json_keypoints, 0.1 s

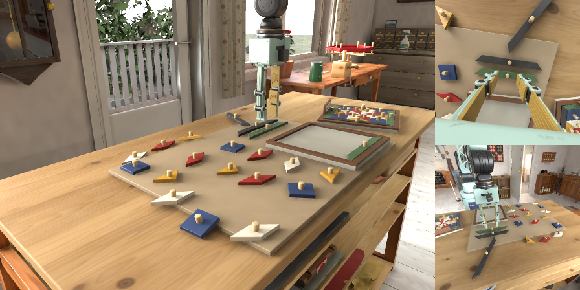R 763 190 907, 0 0 -100, 0 -100 0, 56. Camera 152 1123 1198, 63 -70 -35, -75 -67 -2
{"arm": {"points": [762.9, 190.5, 1027.3, 762.9, 228.0, 907.1, 762.6, 152.1, 907.4]}}

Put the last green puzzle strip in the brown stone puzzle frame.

{"arm": {"points": [763.3, 190.4, 1019.3, 763.4, 213.9, 899.2, 763.1, 166.0, 899.4]}}
